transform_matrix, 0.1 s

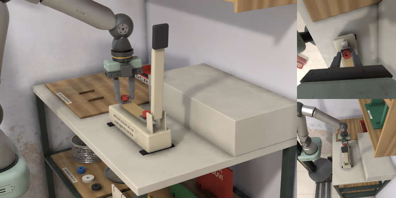R 460 -91 101, 0 0 -100, 99 -14 0, 34. Base. Camera -122 -1436 645, 41 84 -36, 89 -46 -4
matrix: 0.138 0.990 -0.003 0.460 0.990 -0.138 0.002 -0.091 0.002 -0.003 -1.000 0.101; gripper: 0.034
base: 0.000 0.000 0.000

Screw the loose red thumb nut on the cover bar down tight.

matrix: -0.359 0.933 0.004 0.460 0.933 0.359 -0.004 -0.091 -0.005 0.002 -1.000 0.100
